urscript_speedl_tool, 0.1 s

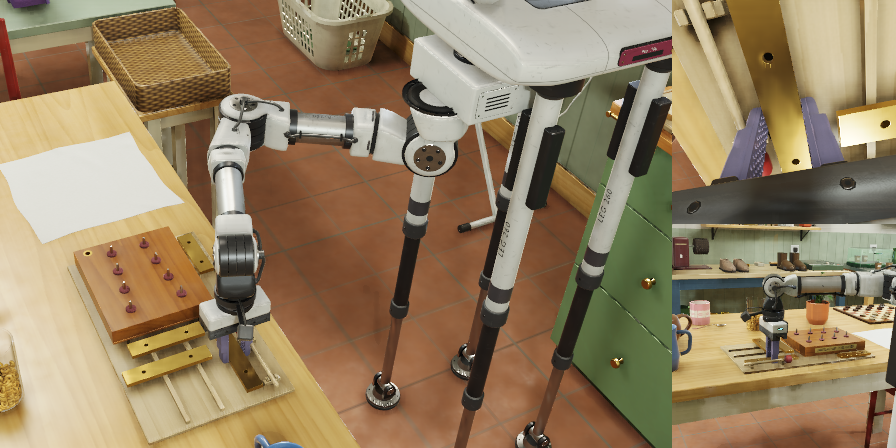R -96 1162 1064, -1 100 0, -87 -1 -49, 30. Camera 1182, 4 63 78, 100 -7 0

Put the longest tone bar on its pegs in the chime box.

speedl(in_tool([0.000, 0.000, -0.046, 0.00, 0.00, 0.00]), a=5)
rq_move(208)
